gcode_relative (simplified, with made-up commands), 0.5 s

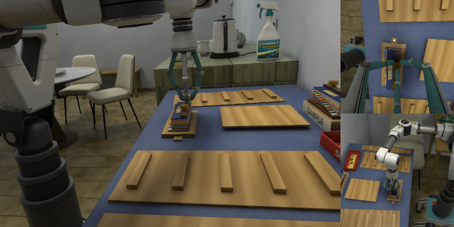R 447 196 878, 0 0 -100, 94 -33 0, 18, tips 0 -16 199, 13 7 199, -14 9 199. Camera 606 -539 1084, -27 91 -32, 96 26 -8

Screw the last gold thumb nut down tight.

G91 G1 X-0.4 Y0.4 Z-0.8 A-0.1 B0.2 C-64.3 S2.9
M100 (thumb) 0.0 1.0 -0.9
M100 (index) -1.6 -1.6 -1.3
M100 (middle) 1.9 -1.2 -0.3
